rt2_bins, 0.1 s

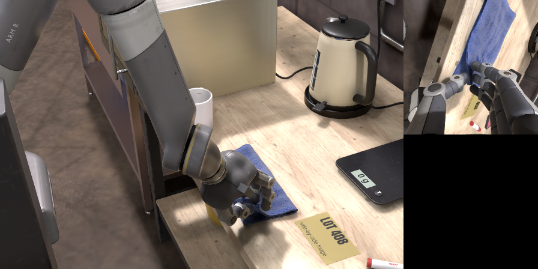R 36 -487 944, 27 -51 -82, 38 -73 57, 4, tips 0 -15 176, 30 9 178, 0 12 179, -30 9 178. Camera -773 -164 1729, 79 -22 -58, -31 -95 -5

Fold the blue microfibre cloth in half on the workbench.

0 128 128 128 128 128 128 255 128 128 128 128 128 128 128 128 128 128 128 128
